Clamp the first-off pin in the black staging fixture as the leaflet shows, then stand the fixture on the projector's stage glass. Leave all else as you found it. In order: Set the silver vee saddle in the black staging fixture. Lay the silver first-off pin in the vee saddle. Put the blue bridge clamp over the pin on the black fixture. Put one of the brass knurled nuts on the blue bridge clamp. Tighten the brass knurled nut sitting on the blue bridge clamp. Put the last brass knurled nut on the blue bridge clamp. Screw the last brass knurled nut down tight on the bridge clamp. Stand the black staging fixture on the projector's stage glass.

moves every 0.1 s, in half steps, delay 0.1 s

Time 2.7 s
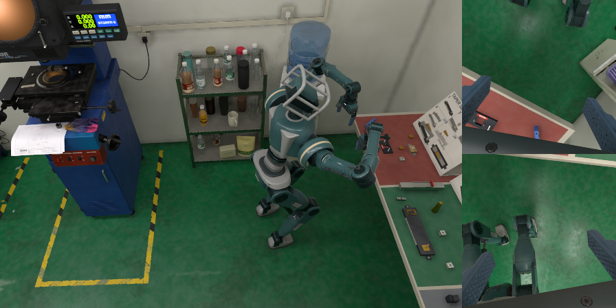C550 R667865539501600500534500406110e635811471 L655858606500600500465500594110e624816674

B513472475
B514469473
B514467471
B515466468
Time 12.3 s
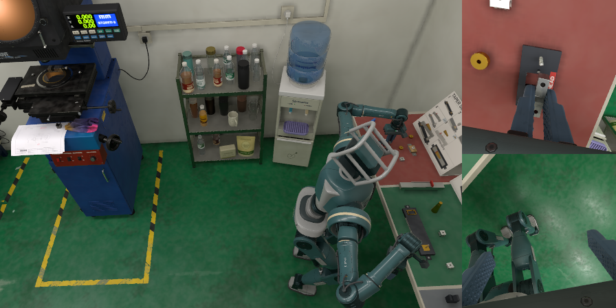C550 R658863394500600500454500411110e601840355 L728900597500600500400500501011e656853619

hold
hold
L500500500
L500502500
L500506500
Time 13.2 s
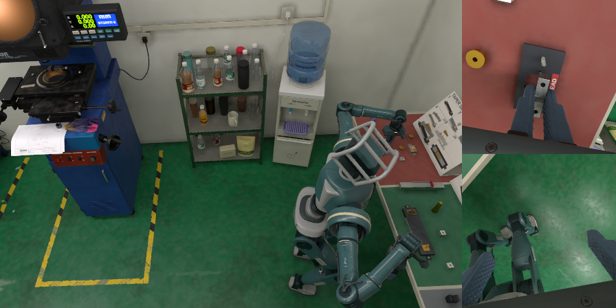C550 R658863394500600500454500411110e601840355 L728902598500600499400500498011e655853619

L500510500500498500500
L500510502
L500510502
L502510502498500500500
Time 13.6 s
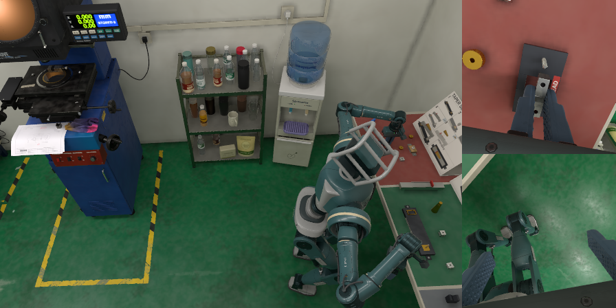C550 R658863394500600500454500411110e601840355 L728905598500600499400500497011e655853619

L502510500
L500510500
L500510500
L500510500
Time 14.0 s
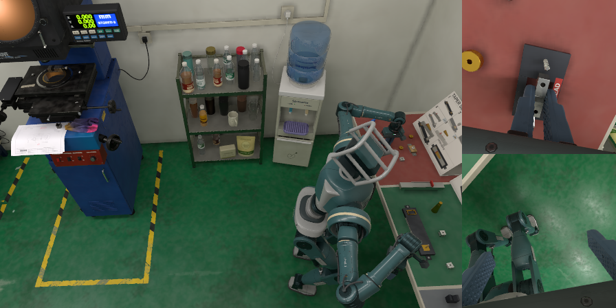C550 R658863394500600500454500411110e601840355 L728907598499600499400499497011e655853619

L500510500
L500510500
L500510500
hold
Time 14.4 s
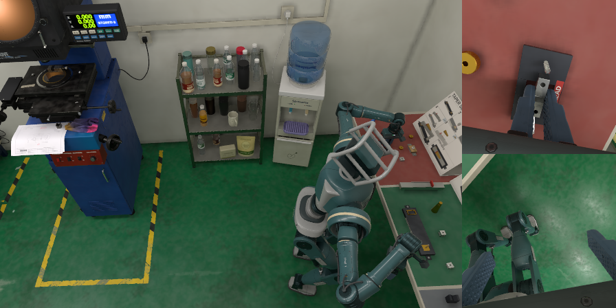C550 R658863394500600500454500411110e601840355 L728909598500600499400499497011e655853619

L500502500
L500502500
hold
hold
L500502500500500500513
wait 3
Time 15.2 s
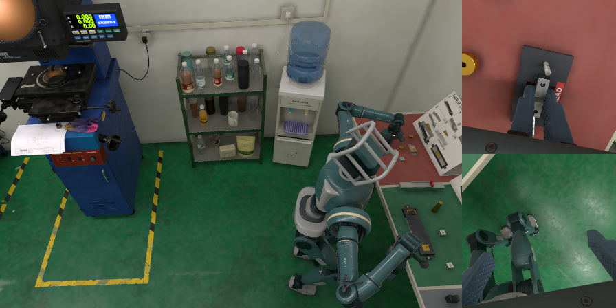C550 R658864394500600500454500411110e601840355 L728910598500600499400500497011e655852619

hold
hold
L500490500
L500476500
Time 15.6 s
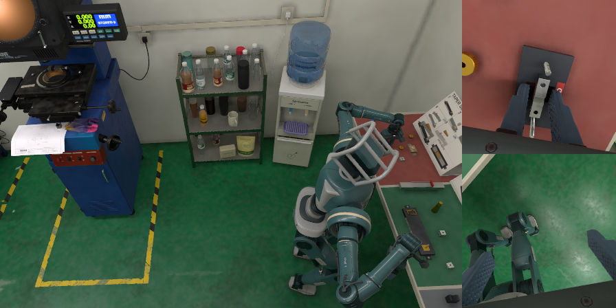C550 R658863394500600500454500411110e601840355 L728910598500600499400500497024e655852619

L506460499503506495500
L516450496511518490500
L523448495516526488500
L529454492516528488500
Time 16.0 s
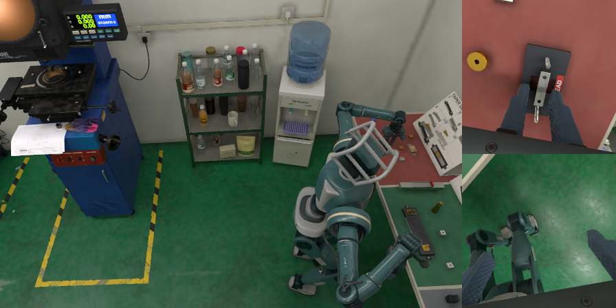C550 R658863394500600500454500411110e601840355 L730903598503600502400503503024e655852619

L535466491518528487500
L541478488521528489500
L546488485521528489500
L550494485521528489500
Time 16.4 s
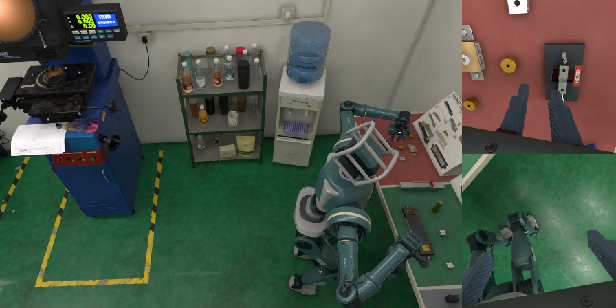C550 R658863394500600500454500411110e601840355 L737895596514598514404510525024e660851618

L552496482521528491500
L554498482521526491500
L554500482523526493500
L552502482523526493500
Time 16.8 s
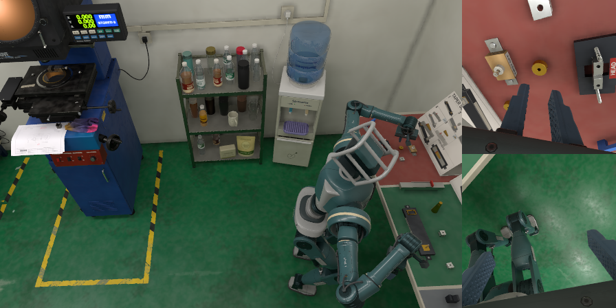C550 R658863394500600500454500411110e601840355 L748894592525594525412511545024e669849616

L546508485525526492500
L541520488525524494500
L535526489524522497500
L527526492520518497500
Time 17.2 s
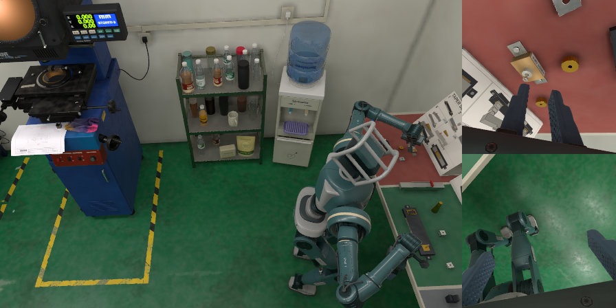C550 R658863394500600500454500411110e601840355 L758896588535587536422505563024e677848613

L515518494512512496500
L506508497504506497500
hold
hold
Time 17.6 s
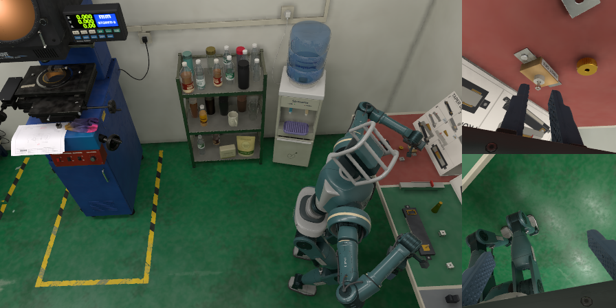C550 R658863394500600500454500411110e601840355 L762900587540582541429500570024e681848612

hold
L510512513502500500496
L519524521
L519528519
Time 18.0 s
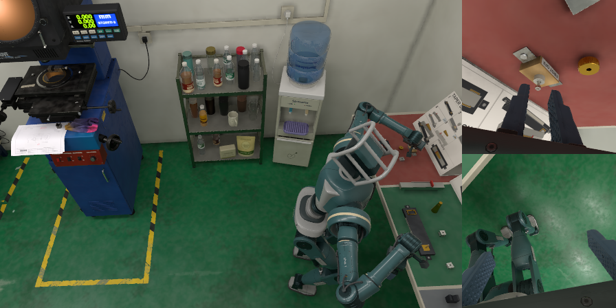C550 R658863394500600500454500411110e601840355 L763902589540582541429500570020e681848612

L512520512
L505512507
L503508504
L502504502
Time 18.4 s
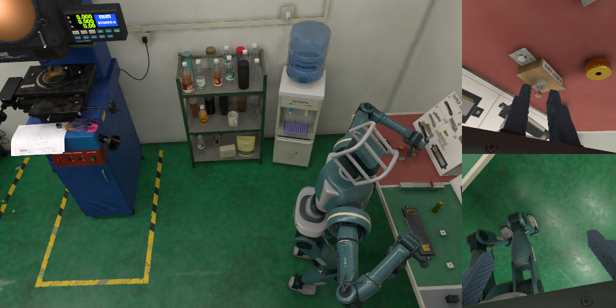C550 R658863394500600500454500411110e601840355 L766906591540582541429500570020e682849611

hold
hold
L500500500500500500480
hold
hold
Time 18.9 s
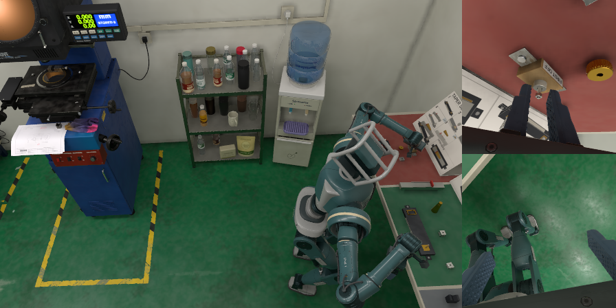C550 R658863394500600500454500411110e601840355 L766906591540582541429500570016e682849611

hold
hold
hold
L500482500
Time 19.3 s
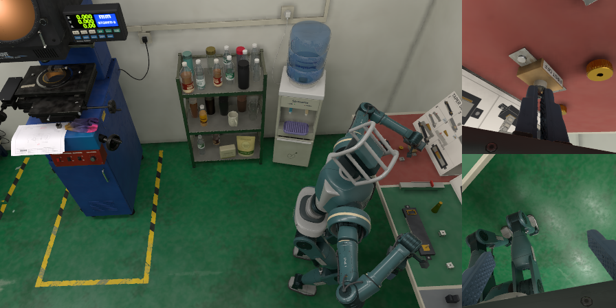C550 R658863394500600500454500411110e601840355 L766906591540582541429500570006e682849611

L500462502
L500440500
L500430500497492496500
L500450500481462483500
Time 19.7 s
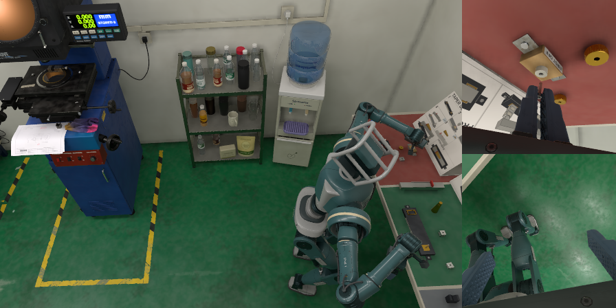C550 R658863394500600500454500411110e601840355 L766899591540582541429500570006e681848611

L500482500465428465500
L500498502457410456500
Re500500502 L500502500457408454500e500494500
L502500500455408452500
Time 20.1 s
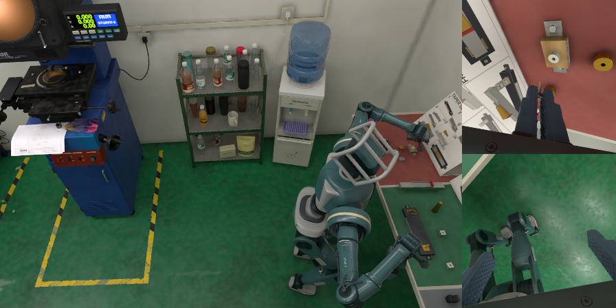C550 R658863394500600500454500411110e601840355 L766892591539582541409529530006e681848611

L502498500455408452500
R500500500 L498500500455408454500
L498502500455406454500
L500500500455406452500
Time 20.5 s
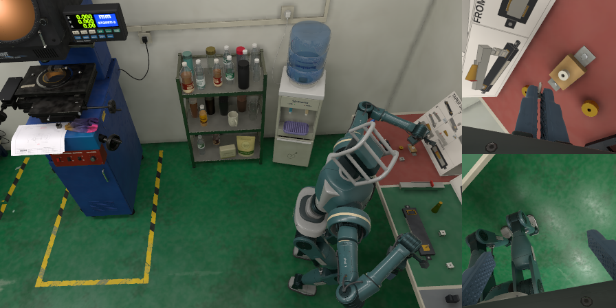C550 R658864394500600500454500411110e601840355 L766892591540582541429556457006e681847611

L498500500457414456500
L480500503467446466500
L460500506478478477500
L441498511483494478500
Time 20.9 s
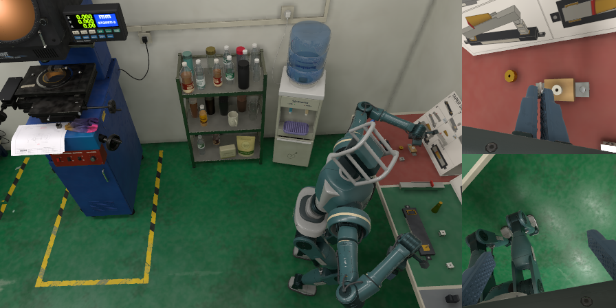C550 R658864394500600500454500411110e601840355 L765892591542582539484549414006e679848613

L429498512480498477500
L423498513478500475500e372520521
L421498512476500473500e362526510
L423500509474500475500e356528499
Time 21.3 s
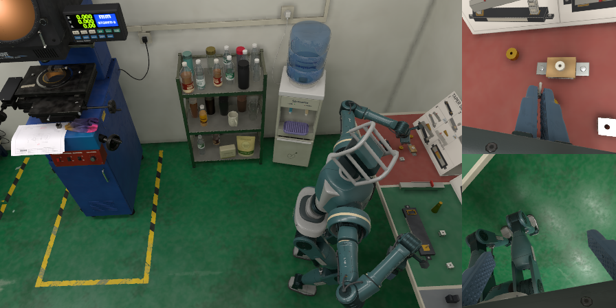C550 R658864394500600500454500411110e601840355 L750892594555578529494538408006e656851619

L425502511476498475500e360530482
L435510510476498475500
L444522506476500475500
L456540504474500477500
